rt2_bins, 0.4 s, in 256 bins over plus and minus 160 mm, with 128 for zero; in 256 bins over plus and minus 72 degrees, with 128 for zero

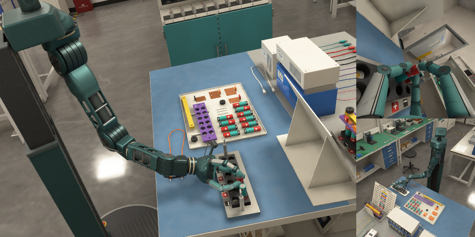R 419 -489 84, 56 -83 -1, -72 -49 50, 18, tips 0 -19 152, 13 8 151, -16 9 151. Base. Camera 38 -1156 880, 26 78 -57, 89 -42 -18

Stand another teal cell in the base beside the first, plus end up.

0 128 128 124 128 128 128 224 129 118 132 132 130 130 119 138 134 128 128 128
